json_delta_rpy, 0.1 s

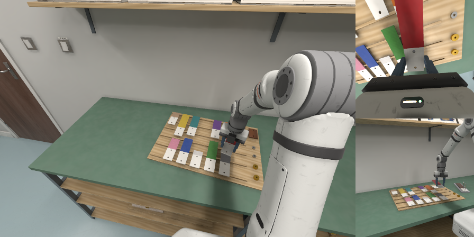R 517 19 116, 0 1 -100, -33 -95 -1, 49. Base. Camera 7 167 698, 75 15 -65, 19 -98 0

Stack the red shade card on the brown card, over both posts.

{"arm": {"position": {"x": 1.1, "y": -27.5, "z": -0.5}, "rotation": {"roll": 0.0, "pitch": 0.0, "yaw": -0.8}, "grip": 0.34}}
